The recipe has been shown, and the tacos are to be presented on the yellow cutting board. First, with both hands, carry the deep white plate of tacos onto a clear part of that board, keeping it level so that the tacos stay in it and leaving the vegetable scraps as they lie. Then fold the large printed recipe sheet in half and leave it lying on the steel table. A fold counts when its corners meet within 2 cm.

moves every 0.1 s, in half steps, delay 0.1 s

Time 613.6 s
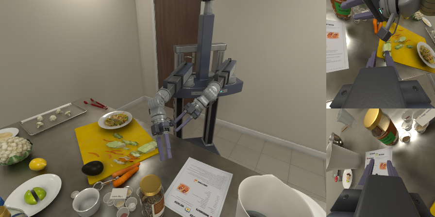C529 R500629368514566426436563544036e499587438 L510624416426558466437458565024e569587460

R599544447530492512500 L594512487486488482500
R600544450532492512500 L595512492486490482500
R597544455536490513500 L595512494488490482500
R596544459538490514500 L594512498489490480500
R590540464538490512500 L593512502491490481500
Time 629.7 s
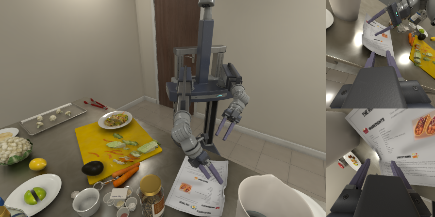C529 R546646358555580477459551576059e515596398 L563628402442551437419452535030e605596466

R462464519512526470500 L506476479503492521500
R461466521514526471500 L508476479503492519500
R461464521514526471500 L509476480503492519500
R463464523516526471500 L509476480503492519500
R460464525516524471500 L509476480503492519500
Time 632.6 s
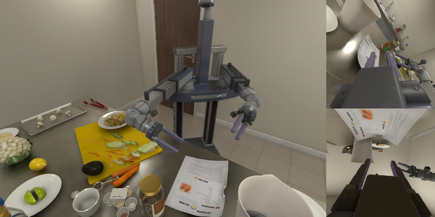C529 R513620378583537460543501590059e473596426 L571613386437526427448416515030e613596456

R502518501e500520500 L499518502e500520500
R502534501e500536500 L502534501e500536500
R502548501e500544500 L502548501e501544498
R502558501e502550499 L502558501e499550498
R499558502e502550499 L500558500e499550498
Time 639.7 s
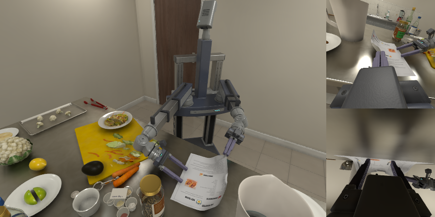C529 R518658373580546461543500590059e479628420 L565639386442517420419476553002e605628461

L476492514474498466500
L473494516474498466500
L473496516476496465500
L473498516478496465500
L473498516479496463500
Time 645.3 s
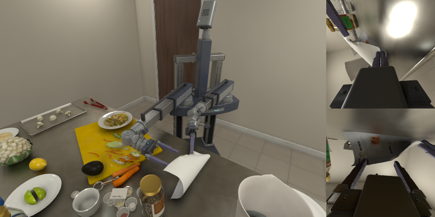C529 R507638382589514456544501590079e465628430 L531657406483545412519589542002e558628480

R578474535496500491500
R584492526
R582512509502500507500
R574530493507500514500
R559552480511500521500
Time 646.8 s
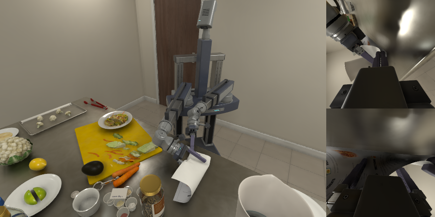C529 R541656380581544461543500590079e499628428 L531657406483546413519588543002e558628480

R513506491501500502500
R507508496501500502500
R505508497501500504500
R502506499
hold
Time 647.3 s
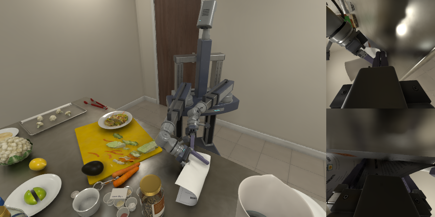C529 R544658379580547461544500590079e502628427 L531657406483545413519589542002e558628479

hold
R496498501498500499500
R489490503497500495500
R475478510494500490500
R462468519493500488500
R450468524493500486500
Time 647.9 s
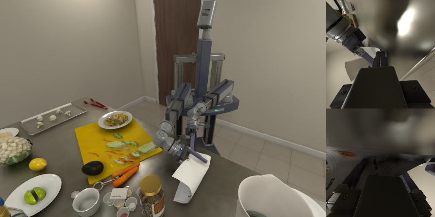C529 R539654381582541460544500590079e497628429 L531657406483545412519589542002e558628480

R450470526495500488500
R446474523494500490500
R446476525494500490500
R444478525496500491500
R446478523496500491500
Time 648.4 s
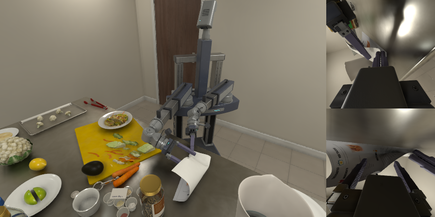C529 R528648387585532458544501590079e486628435 L531657406483545412519589542002e558628480

R445478521496500491500
R447478519496500491500
R457482514498500493500
R473488509
R489494501499500498500
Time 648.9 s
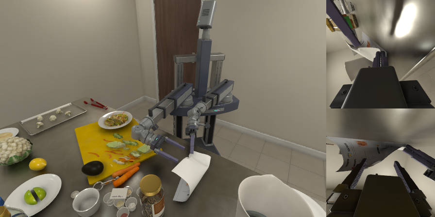C529 R515644392587524457544500590079e474628440 L531657406483545412519589542002e558628480

hold
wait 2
R500500500
hold
R500498500
R498488499499500496500
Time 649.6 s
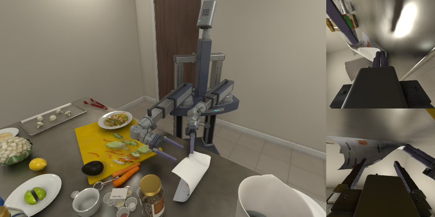C529 R514643392587524457544500590079e473628440 L531657406483545412519589542002e558628480

R496474501494500490500
R492448498489500479500
R495424495485498469500
R505414483484496465500
R521418468484494467500
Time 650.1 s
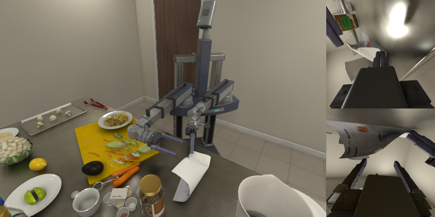C529 R513632392590506457543500590079e470628440 L531657406483545412519589542002e558628480

R544444451489494479500
R563478440496494491500
R565520442504496509500
R558554453510496523500
R540578465514498533500
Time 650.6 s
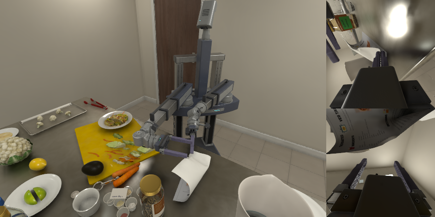C529 R525627380592497461539501592079e477628428 L531657406483545412519589542002e558628480

R530588471517498538500
R520592472517500539500
R517590474517500539500
R516574477514500535500
R518556478510500525500
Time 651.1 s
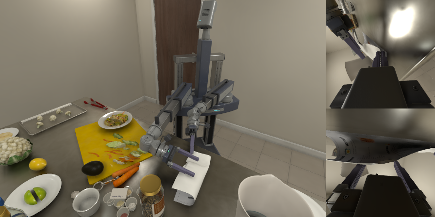C529 R531647373588530464538500593079e485628420 L531657406483545412519589542002e558628480

R522540479508500519500
R528530478507500514500
R532522481505500512500
R529516483504502509500
R524512488502502507500
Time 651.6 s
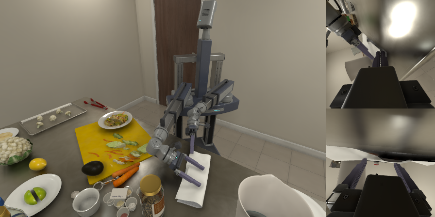C529 R537655368583543466538500593079e492628414 L531657406483545412519589542002e558628480

R517510492502500507500
R507510496
R503510497503500505500
hold
hold
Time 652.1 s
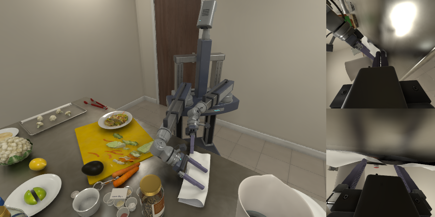C529 R540658367582547466538500592079e496628412 L531657406483545412519589542002e558628480

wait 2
L501500498500500500512
L501494498498500501500
L502490501496500501500
L501486502494502500500
R502506499501500504500 L503486511494502500500
L507486522494500500500
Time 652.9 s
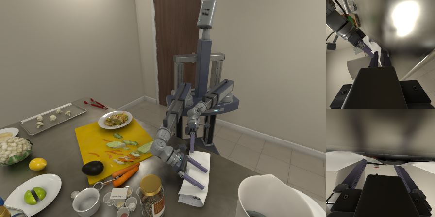C529 R540658367582546466538500592079e496628412 L531655406483542411518590539014e558628481

L514480535491500502500
L523474537489500503500
L543468524488504507500
L564468502487508509486
L574478476491510510500
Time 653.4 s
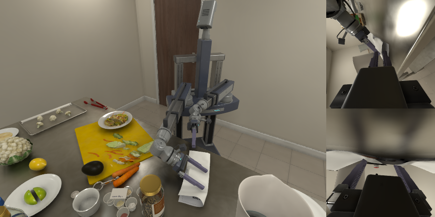C529 R540658367582547466538500592079e496628412 L536650413481535408517593532014e564628489

L569490456497508510500
L551498433
L531504421503502505500
L508516413508500502500
L495526418513498499500
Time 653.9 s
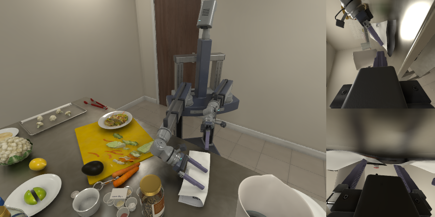C529 R540658367582547466538500592079e496628412 L550648399473531409512595529000e578628476

L490534437517498498500
L494536461518500496500
L498532485516500496500
L499524496511500497500
L499516502507500498500
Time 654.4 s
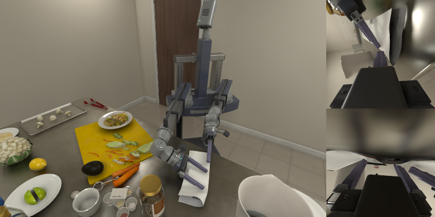C529 R540658367582547466538500592079e496628412 L548655388475543413513590540000e575628465

L503510505504500499500
L507504514
L510502525
L512502532500500500500
L512502534
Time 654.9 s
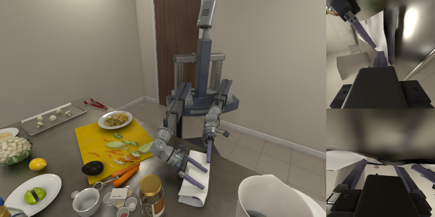C529 R540658367582547466538500592079e496628412 L549657391475546415514589544000e576628466

L511500530
L509502527
L508502519
L505504512502500501500
hold
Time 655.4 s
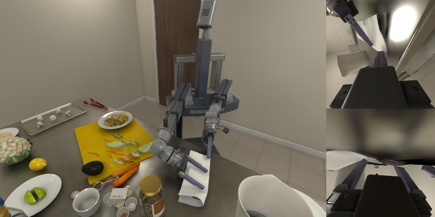C529 R540658367582547466538500592079e496628412 L551657398475546415514589544000e578628474

hold
R499492496497500497500
R498480493494500490500
R492464483492498483500
R489458472492496481500
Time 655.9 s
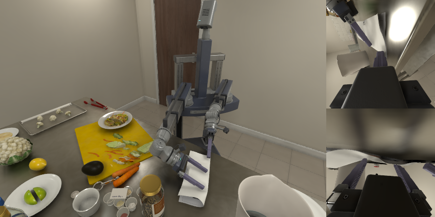C529 R539656367583544466538501592079e495628412 L551657398475546415514589544000e579628474

R484466459494494484500
R484480450496494491500
R483490446499492496500
R488498445500492500500
R497518456504494509500
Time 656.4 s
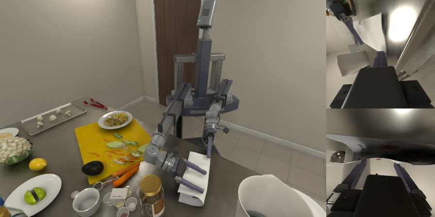C529 R536650357588534468534501594079e489628401 L551657399475546415514589544000e579628474

R508538471506498518500
R510540486507500520500
R507530496504500516500
R504518499504500509500
R502512501502500507500
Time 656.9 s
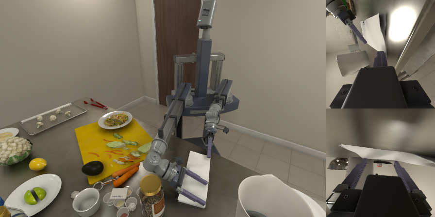C529 R536657350584546472531501595079e491628391 L551657399475546415514589544000e579628474

hold
hold
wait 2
L504492501496500501500
L503478505489500503500
L505458514480500505500
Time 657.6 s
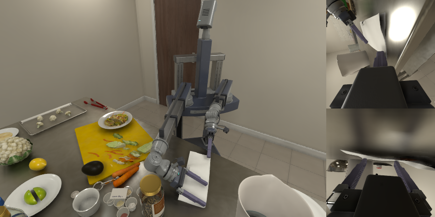C529 R536658350584547473531500595079e491628391 L552657399475546415514589544000e579628474

L507444522473500507540
L511438530471500507540
L510438532471500509540
L509444529473500507540
L506450524478500507540
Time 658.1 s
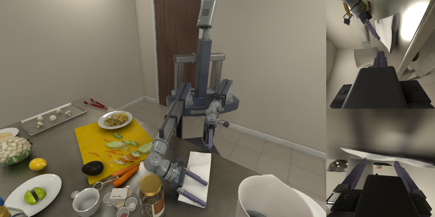C529 R536658350584547473531500595079e491628391 L553645404473526407509596525000e582628484

L506462518484500506540
L504476509489500503540
L503488503494500500540
L502494501498500501540
L502498501499500502539
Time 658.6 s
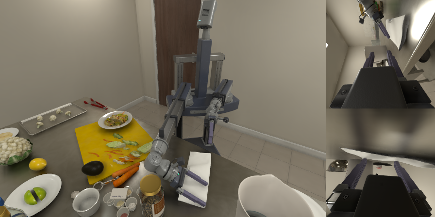C529 R536658350584547473531500595079e491628391 L554637408472514405506599513041e584628490

hold
hold
hold
hold
hold
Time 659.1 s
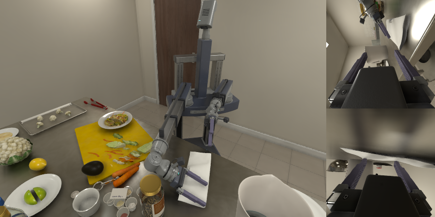C529 R536658350584547473531500595079e491628391 L554637408472514405505599513080e584628490

hold
R502502501 L501498498
R502494501e502490501 L501488498e500490500
R502480501e502478501 L501476498e500478500
R502464501e502462499 L502460501e500462500
R500448500e498454499 L501448502e499454502
R500438500e496450499 L501438502e499450502
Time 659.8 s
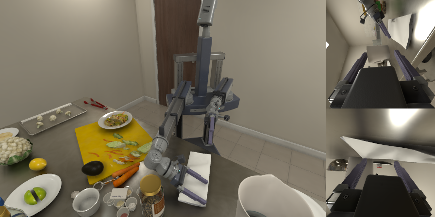C529 R536653350583548473531500595079e492624391 L554632408472513405505599513080e584624490

R500436500e496450501 L502436501e499450502
R501438502e498450501 L502438501e500450500
R501440502e498452501 L502440501502500499500e500452500
R502442501e500450500 L501444502e500450500
R502444501e500450500 L501446502e500450500
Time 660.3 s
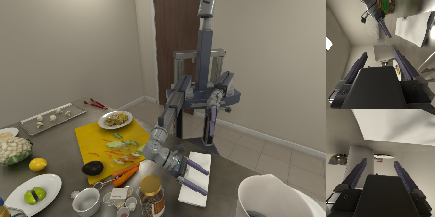C529 R536640350584546472531500595079e491612392 L554618408472512405505599511080e584612490

R502442501e500452500 L502444501e500452500
R502444501e500450500 L502444501e500450500
R502442501e498450499 L502442501e500450500
R502444501e500450500 L501444502e500450500
R501442502e498452499 L500444500e500452500
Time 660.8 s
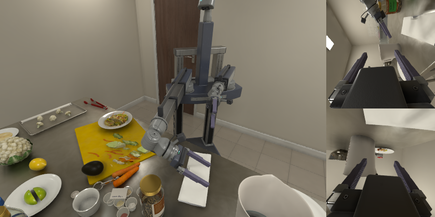C529 R536627350584546472531500595079e491599391 L554606408472512405505599511080e584599490

R501442502e498452499 L500444500e500452500
R500444500e498452499 L502444501e500452500
R500450500e501452498 L501450502e500452500
R502460501e502456499 L501462502e500456500
R504474501e504472499 L502476501e500472500
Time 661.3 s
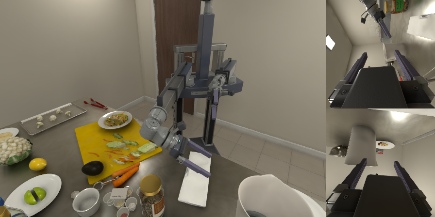C529 R536615350584547472531500595079e491587391 L554594408472513405505599512080e584587490

R502488501
hold
hold
hold
hold
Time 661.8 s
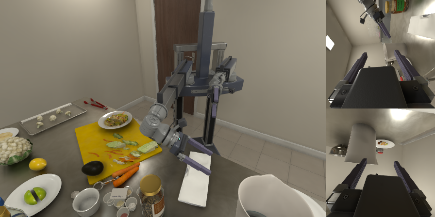C529 R536613350584548473531500595079e492583391 L554592408472514405505599513080e584583490

hold
hold
hold
hold
hold
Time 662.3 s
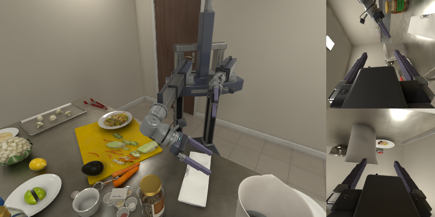C529 R536613350584548473531500595079e491583391 L554592408472514405505599513080e584583490

done
